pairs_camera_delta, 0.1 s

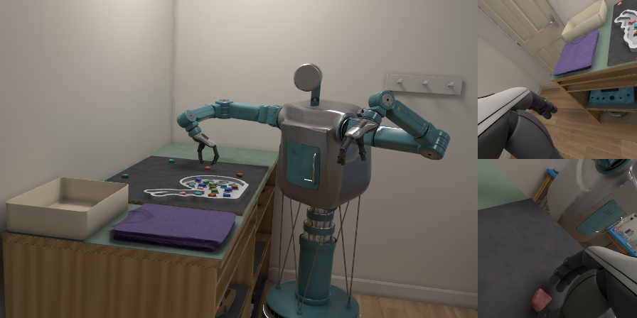R -148 12 2330, -5 98 21, 98 9 -19, 36, tips 15 21 124, 24 72 125, 7 72 126. L 383 0 1674, -5 98 21, 78 -9 61, 96, tips 15 12 123, 21 -106 124, 4 -106 125. Base. Camera 1406, 5 -98 -21

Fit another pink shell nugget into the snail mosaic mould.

R: position x=+2 y=+19 z=+7 rotation rx=-0.1 ry=+0.0 rz=+0.0 grip=-6 thumb thumb_x=+0 thumb_y=+4 thumb_z=+0 index index_x=+0 index_y=-3 index_z=+0 middle middle_x=+0 middle_y=-5 middle_z=+0 | L: position x=+0 y=+0 z=+0 | base forward=+0 left=+0 turn_left=+0.0
